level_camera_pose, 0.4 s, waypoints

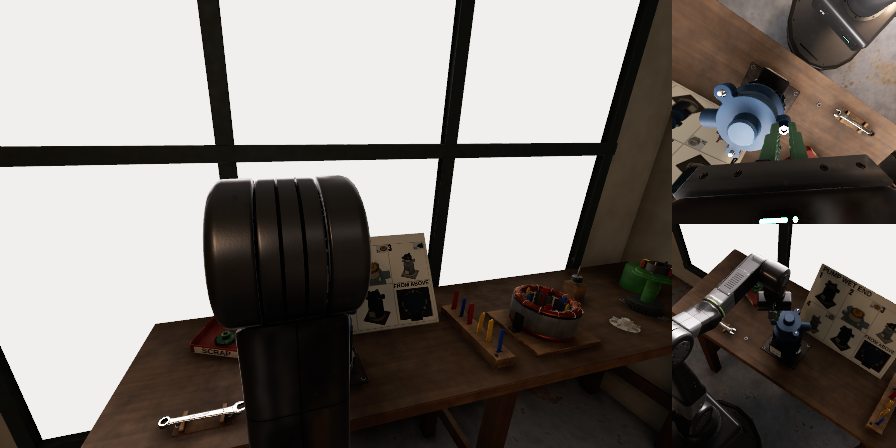R -57 365 548, 0 100 0, -65 0 -76, 12. Base. Camera 1350, 0 30 95, 100 0 0
R486591387500600500435500424012 B500500500

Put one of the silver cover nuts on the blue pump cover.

R486591387500600500428500431027
